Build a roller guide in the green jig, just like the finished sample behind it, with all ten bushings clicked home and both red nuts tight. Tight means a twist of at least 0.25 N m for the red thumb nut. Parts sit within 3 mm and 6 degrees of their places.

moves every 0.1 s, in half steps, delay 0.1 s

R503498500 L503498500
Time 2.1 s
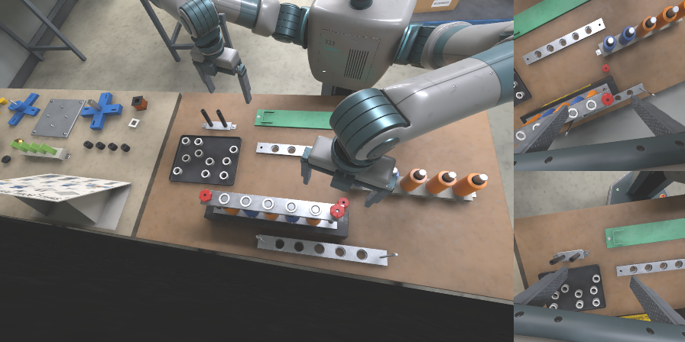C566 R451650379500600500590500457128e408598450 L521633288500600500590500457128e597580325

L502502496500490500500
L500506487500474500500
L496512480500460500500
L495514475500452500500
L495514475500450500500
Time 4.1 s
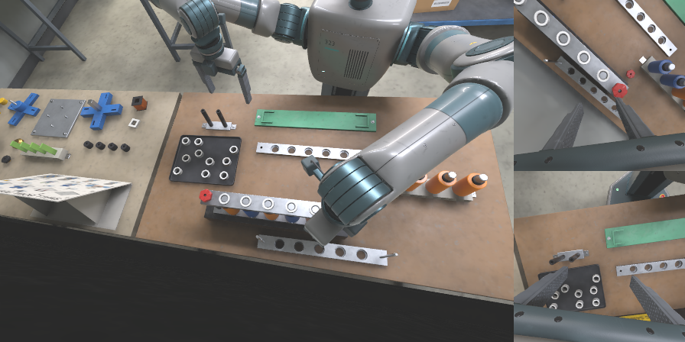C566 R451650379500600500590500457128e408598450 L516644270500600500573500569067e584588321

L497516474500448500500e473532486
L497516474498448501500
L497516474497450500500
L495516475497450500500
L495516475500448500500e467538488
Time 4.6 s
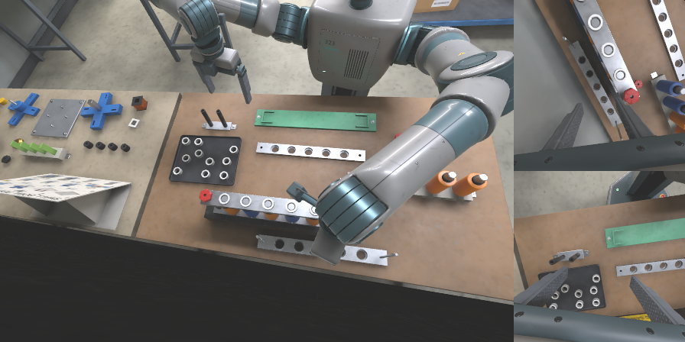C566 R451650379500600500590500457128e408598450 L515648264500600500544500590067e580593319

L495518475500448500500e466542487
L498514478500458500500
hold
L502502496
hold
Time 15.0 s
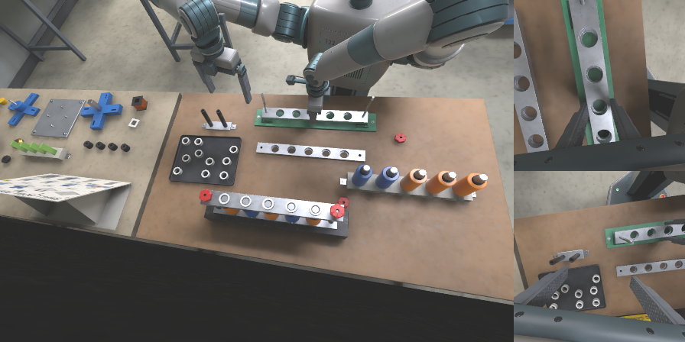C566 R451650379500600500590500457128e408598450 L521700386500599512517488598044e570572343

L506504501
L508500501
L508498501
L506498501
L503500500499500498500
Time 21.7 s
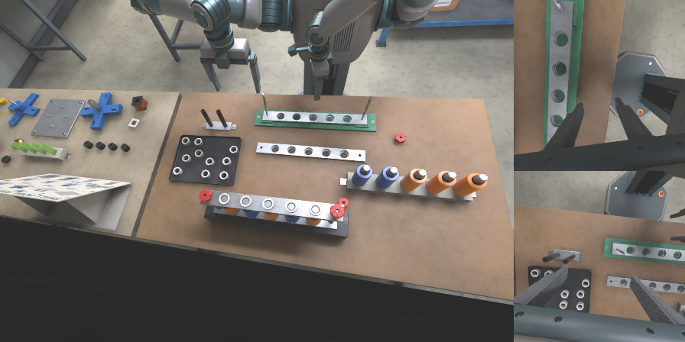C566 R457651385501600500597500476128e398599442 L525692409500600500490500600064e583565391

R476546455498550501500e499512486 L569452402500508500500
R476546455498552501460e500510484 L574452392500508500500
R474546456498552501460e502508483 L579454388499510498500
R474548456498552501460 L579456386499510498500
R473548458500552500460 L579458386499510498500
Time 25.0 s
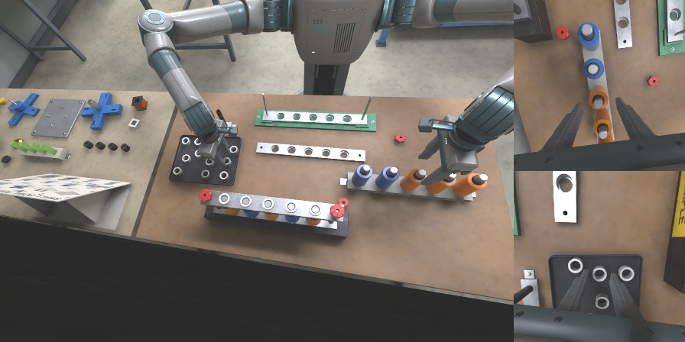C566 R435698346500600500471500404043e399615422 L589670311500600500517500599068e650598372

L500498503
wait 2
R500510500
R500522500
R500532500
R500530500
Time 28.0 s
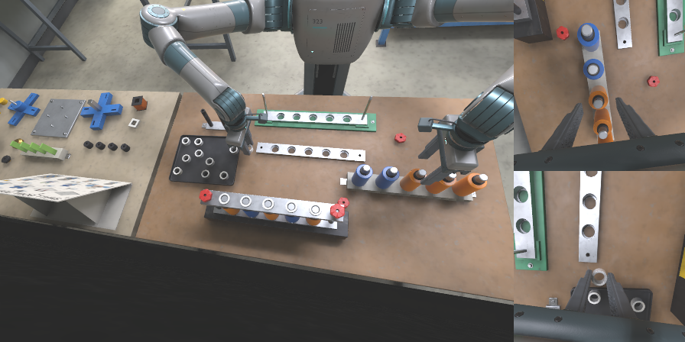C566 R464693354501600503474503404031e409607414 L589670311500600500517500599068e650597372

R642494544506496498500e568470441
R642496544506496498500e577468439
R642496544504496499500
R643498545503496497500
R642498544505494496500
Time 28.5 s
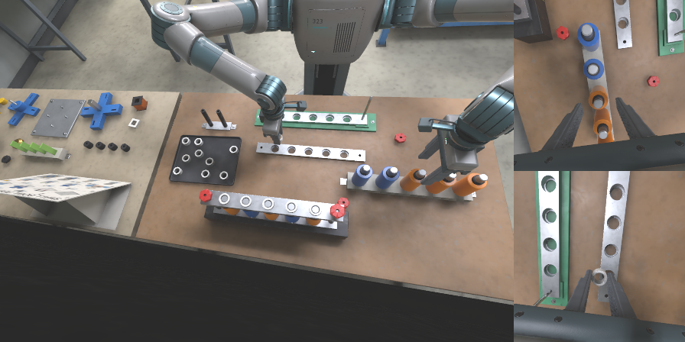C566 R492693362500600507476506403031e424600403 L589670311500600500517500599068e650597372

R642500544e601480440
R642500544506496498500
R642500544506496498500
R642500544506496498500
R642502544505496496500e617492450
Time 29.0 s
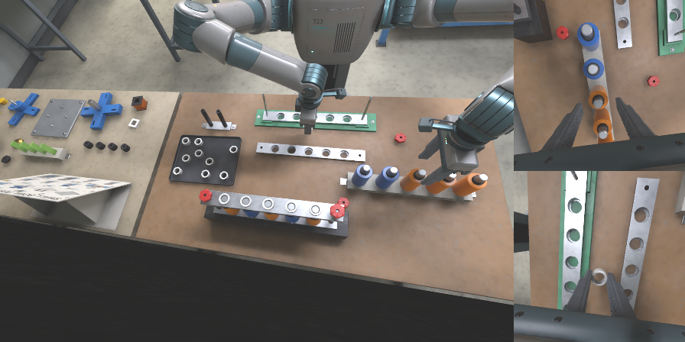C566 R518693369501600510479510403031e440596393 L589670311500600500517500599068e650597372

R639504543505496496500
R636506543503496497500
R628510540503496497500
R606514535503496497500
R578516526
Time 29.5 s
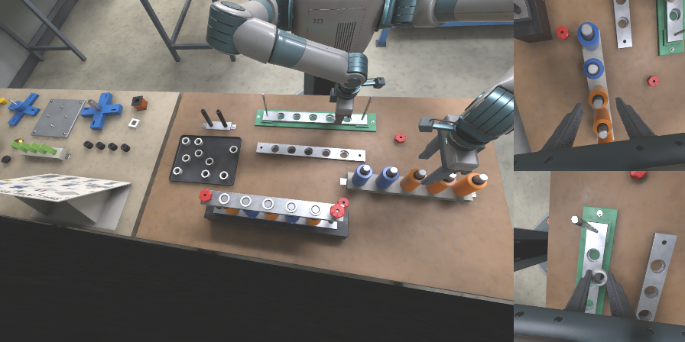C566 R547695378501599513482513402031e468595384 L590670311500600500517500599068e650597371

R547512516
R522506511
hold
hold
hold
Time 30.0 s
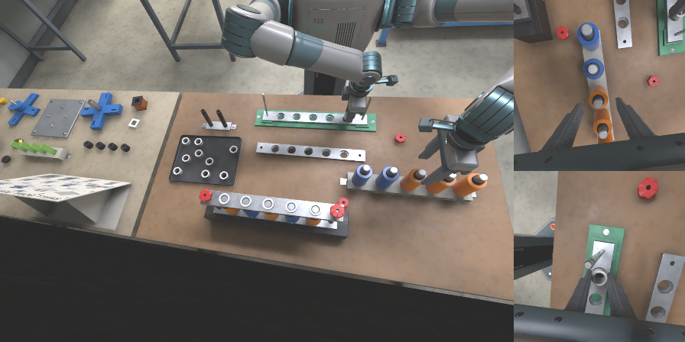C566 R553696380503599514483514402031e474596382 L589670311500600500517500599068e650597371

R498498501
hold
R498498501
hold
R496498501
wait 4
R498508504500498500500
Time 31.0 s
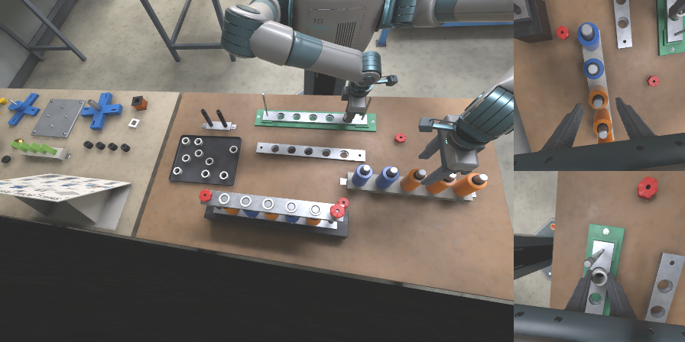C566 R552696380502599514483514402031e473596382 L589670311500600500517500599068e650597371

R498516507e505508496
R498518507e505508496
R499514506
R498508501
R497504500
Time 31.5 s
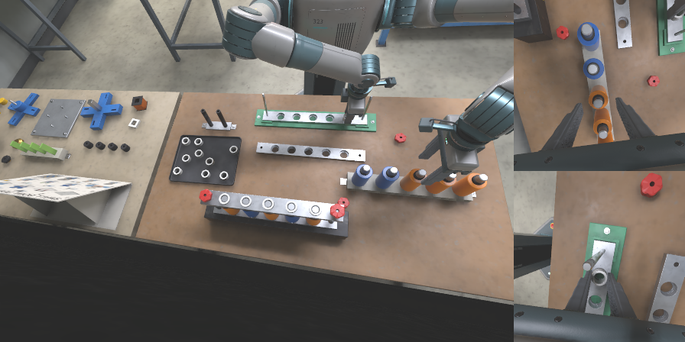C566 R552699380502599514484514402031e474597382 L589670311500600500517500599068e650597372

R497502497497500500500
R497500497496500501500
R499502498488500502500
R497504500481500502500
R498506501478500502500
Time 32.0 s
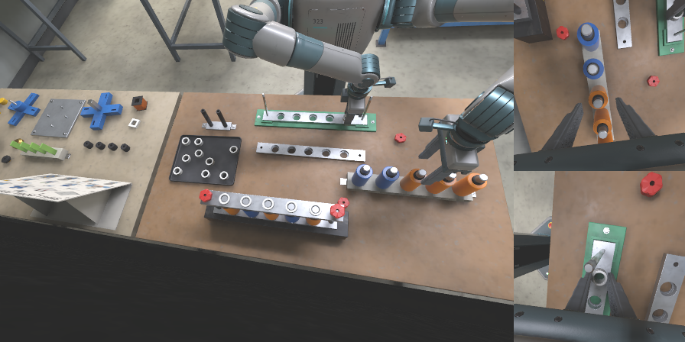C566 R552700380502599511484511402031e475597382 L589670311500600500517500599068e650597372

R498506501480500504500
R498506501
R498502501491500502510
R497500503497500500507
hold
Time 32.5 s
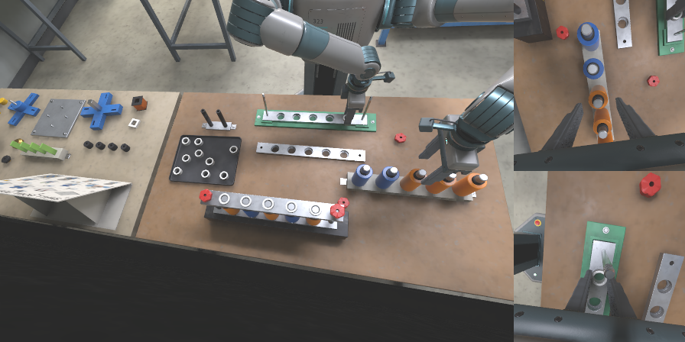C566 R552701380500600500484500401038e479591385 L589670311500600500517500599068e650597371

R498496504
R498492504
R500478503
R500466503
R500470503
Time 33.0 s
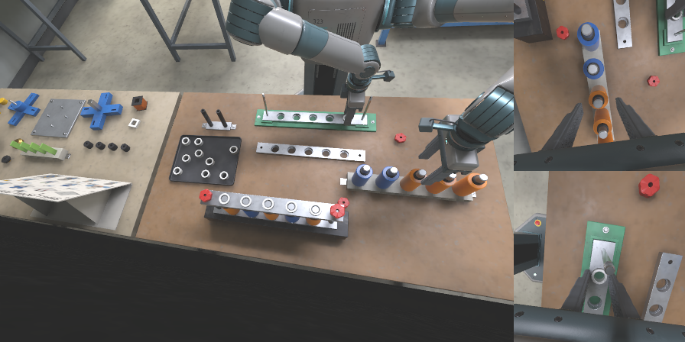C566 R552699380500600500484500401038e478591385 L589670311500600500517500599068e650597371

R498484504500500500484
R497498503
R498508501
R498518501
R498524501
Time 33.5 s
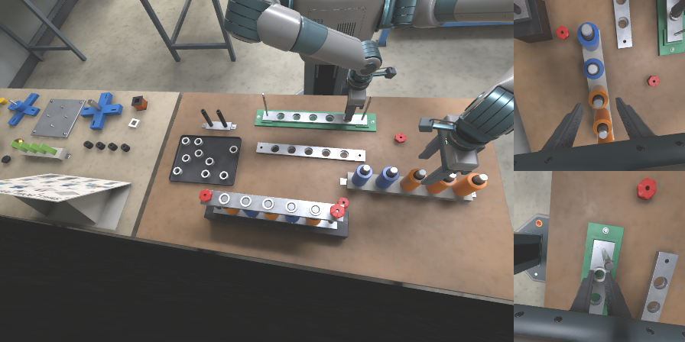C566 R552697380500600500484500401022e477589386 L589670311500600500517500599068e650597372

R498528501e514510491
R500528503e514510491
R500528503e514512491
R500526503e508514491
R500510503e502508496
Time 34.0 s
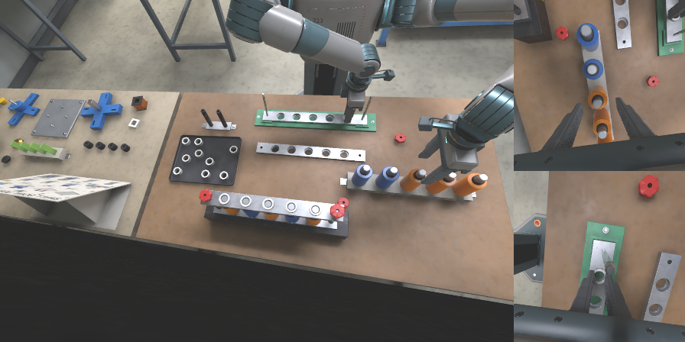C566 R552700380500600500484500401022e479590386 L589670312500600500517500599068e650597371

R500496503e497502500
R498492504500500500500e496500501
hold
hold
hold
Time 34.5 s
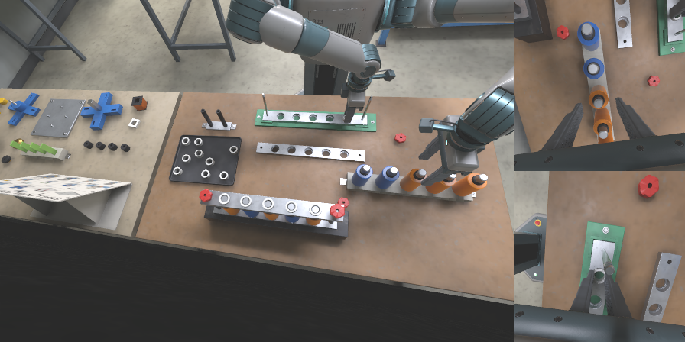C566 R552699380500600500484500401022e479590386 L590670311500600500516500599068e650598371

R498496501
hold
R496496501
R480490498
R457482494
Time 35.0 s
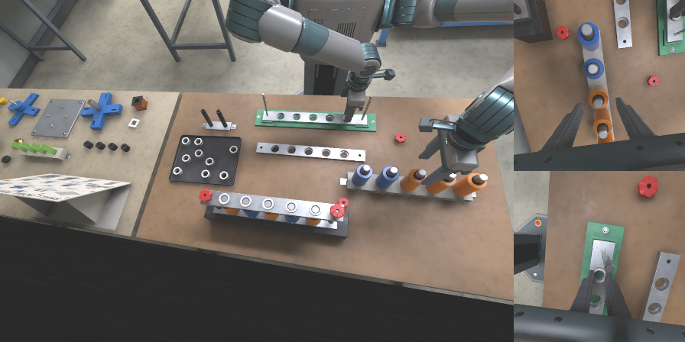C566 R552699380500600500484500401022e478589386 L589670311500600500517500599068e650597372

R420480488
R389482482500500500521
R367486480e372504530
R356490479
R353492478
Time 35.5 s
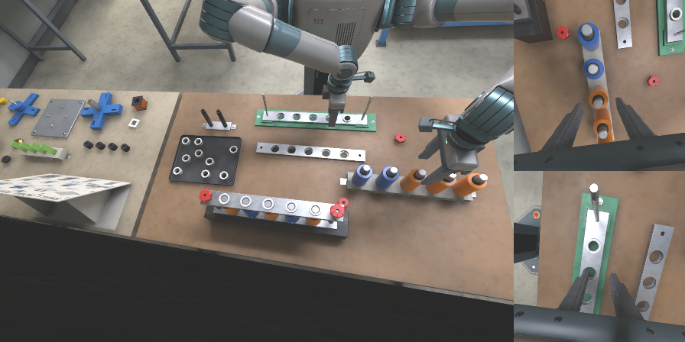C566 R534695377501600500484500401043e462589389 L589670311500600500517500599068e650597371

R352492477
R350494478e368524557
R352496477e375528562
R352498477e380530565
R352498477e385536568
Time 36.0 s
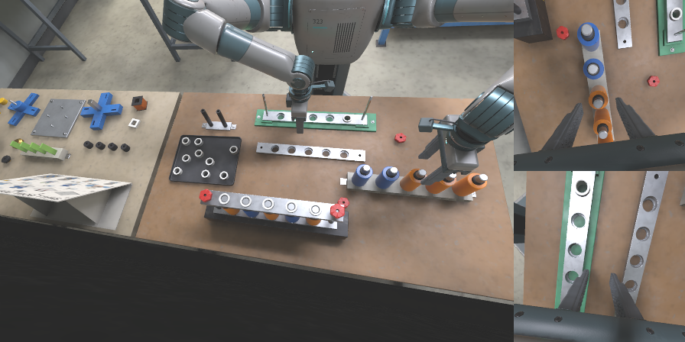C566 R502694371501600500484500401043e430594403 L589670311500600500517500599068e650597372

R350498478e392538570
R352498477e399540573
R352500477e409542572
R352500477e418544570
R352502477
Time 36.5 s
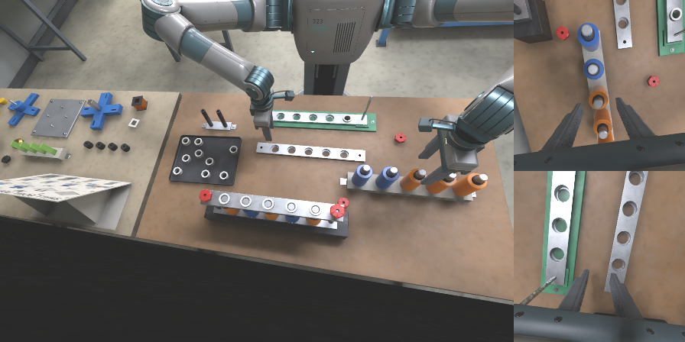C566 R476694367501600500484500401043e412600415 L589670311500600500517500599068e650597372

R352500477e423566563
R352500477
R350502475
R350502475
R352502477
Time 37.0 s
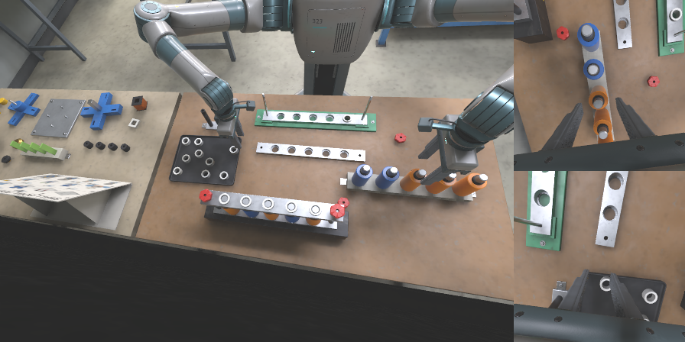C566 R446695362501600500484501401043e397612428 L589670311500600500517500599068e650597372

R352500477e472532538
R353502476e474538532
R353502476e477546522
R353504476e482542512
R356506476e488534505
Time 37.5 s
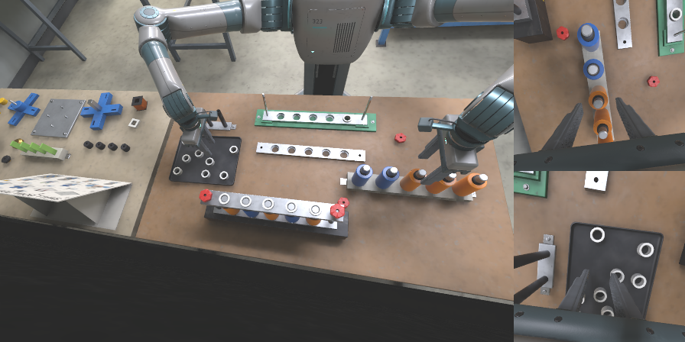C566 R417696357501600500484501401043e390620437 L589670311500600500517500599068e650597372

R366508478e495524497
R388510481e499516493
R416512486
R451508491
R478504495
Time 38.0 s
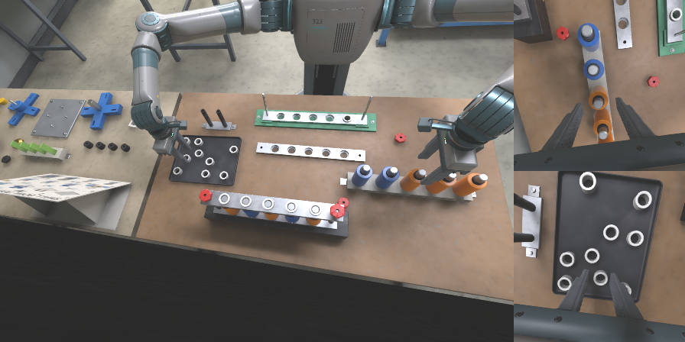C566 R393698353501600501484501401043e388626438 L589670311500600500517500599068e650597372

R493500498
hold
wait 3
R504496502
R506496501
hold
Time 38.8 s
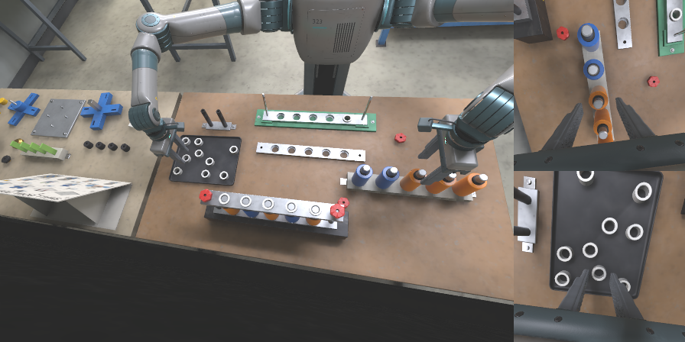C566 R392699352500600500484500401043e388626437 L589670311500600500517500599068e650597372

hold
hold
hold
R503510503498500501500
R501520504
R501528504
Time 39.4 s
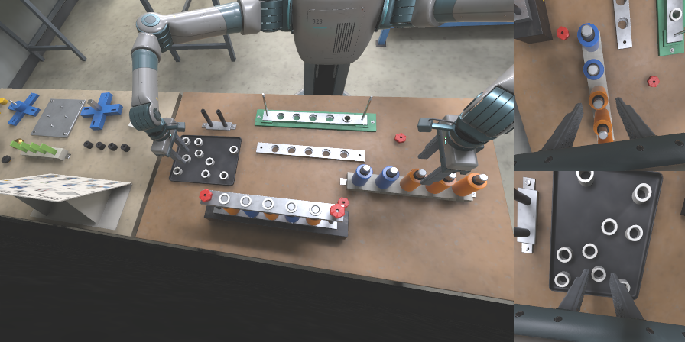C566 R392700352500600500484500401043e388627438 L589670311500600500517500599068e650597372

R500528503
R501520502
hold
hold
hold
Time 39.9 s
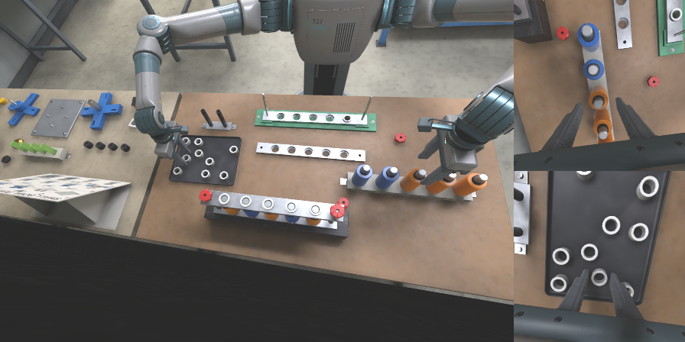C566 R392704352500600500484500401043e388628438 L589670311500600500517500599068e650597372

R503496503500500500460
R501496502500500500460
R501496502500500500469
hold
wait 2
R501494502
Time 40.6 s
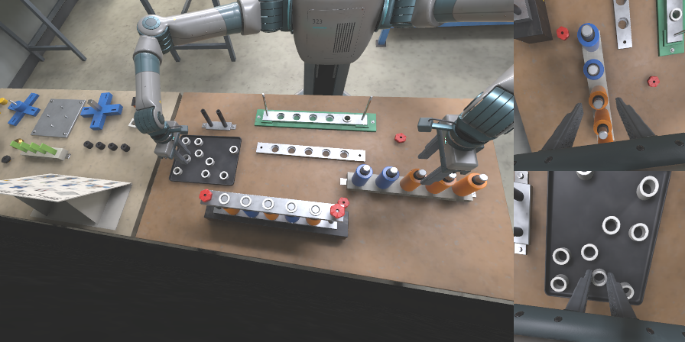C566 R392704352500600500484500401030e388628438 L589670311500600500517500599068e650597372

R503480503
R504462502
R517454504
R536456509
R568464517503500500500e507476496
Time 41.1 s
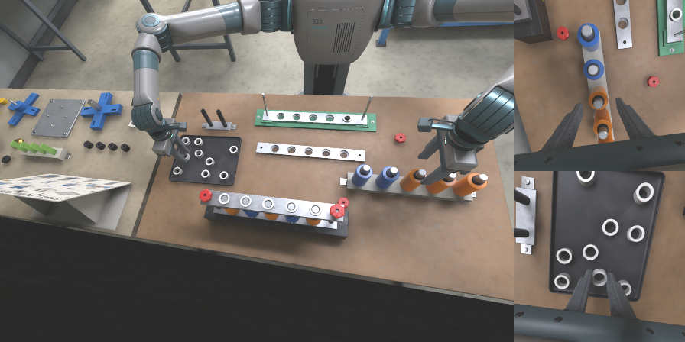C566 R394698353500600499484499401030e388626438 L589670311500600500517500599068e650597372

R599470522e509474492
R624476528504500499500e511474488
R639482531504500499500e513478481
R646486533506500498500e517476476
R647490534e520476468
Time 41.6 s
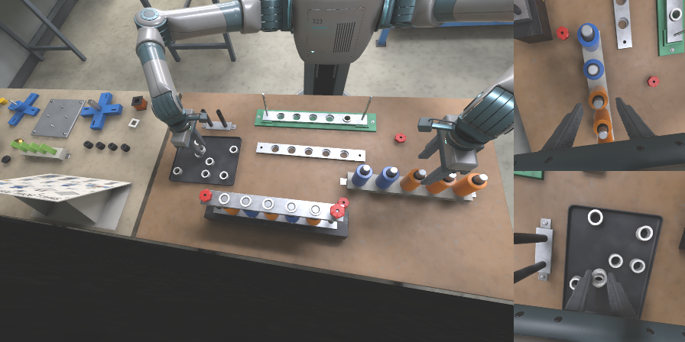C566 R416694357499600502484501401031e390621437 L589670311500600500517500599068e650597372

R647492534506500498500e525472461
R647494534e530470455
R649494533505500496500e536468447
R649496533505500496500e540470441
R649496533e548468435
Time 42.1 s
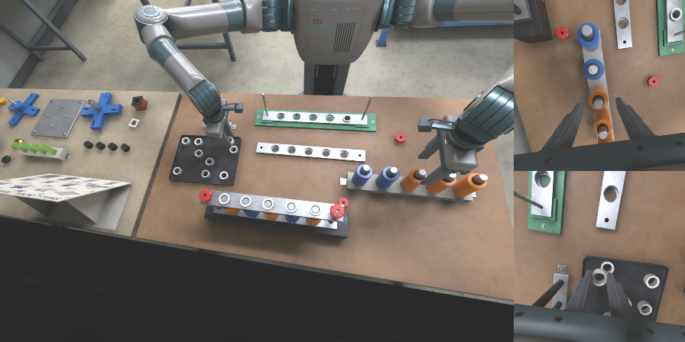C566 R442693363500600504484504401030e394616431 L589670311500600500517500599068e650597371

R649498533503500497500e554466430
R649498533505500496500e561466426
R649498533e570466422
R649500533506500498500e576468419
R648500531e585468417
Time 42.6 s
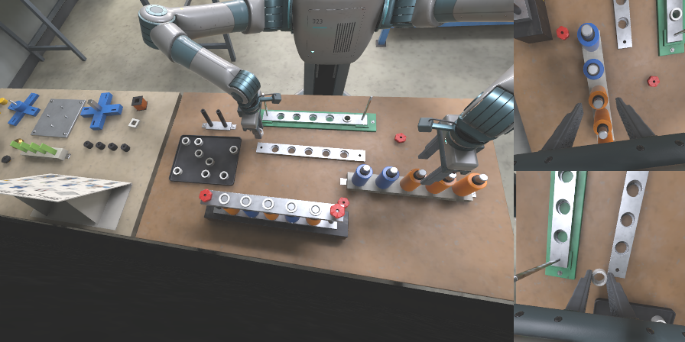C566 R471693369500600507484507402030e405609418 L589670311500600500517500599068e650597371

R649502533e592470417
R649500533503500497500e599472419
R649502533505502496500e605476419
R649502533e610478423
R646504533505500496500e618482426
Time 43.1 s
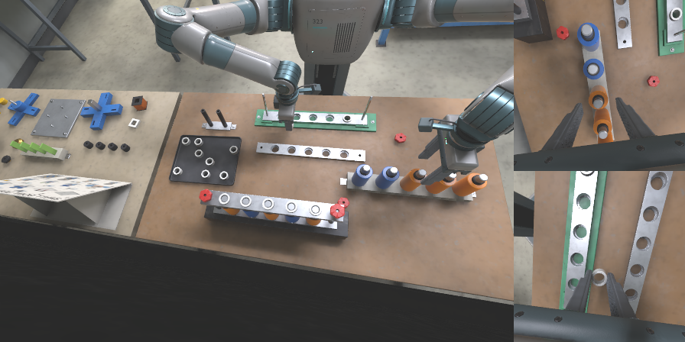C566 R501693375501600510483510402030e423602402 L589670311500600500517500599068e650597372

R646506533505500496500
R642508531
R633508530503500497500
R610512526503500497500
R582514521
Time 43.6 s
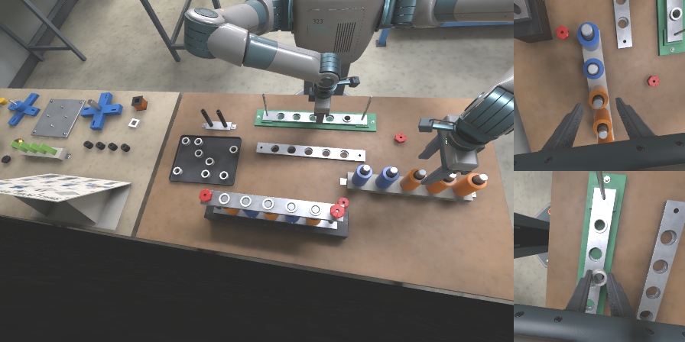C566 R529695381501599512483512402030e447598389 L589670311500600500517500599068e650597372

R550512513
hold
hold
hold
hold
hold
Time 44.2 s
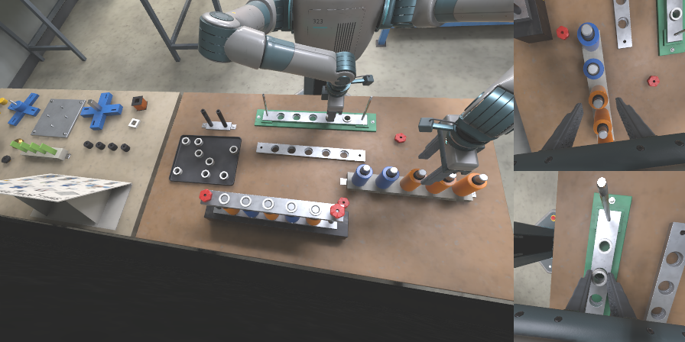C566 R537697383502599513484513402030e457599384 L589670311500600500517500599068e650597372

hold
R497500503
R494500502
Re501498502
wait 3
R500504503 L497516500
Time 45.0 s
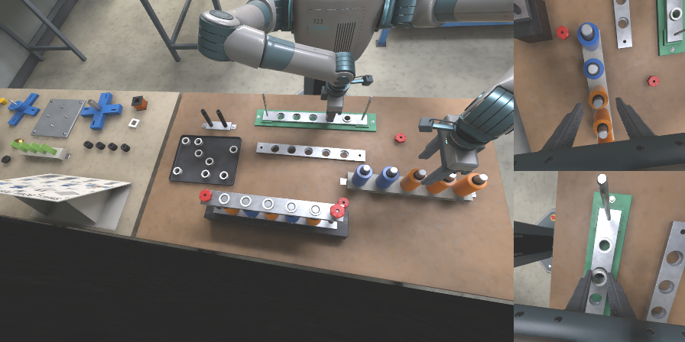C566 R537697383502599513484513402030e457599385 L589670311500600500517500599068e650597372

R501508504 L497534497
R501510504 L499558498
R501510502 L499570498
R499506498 L498568501
L497554503
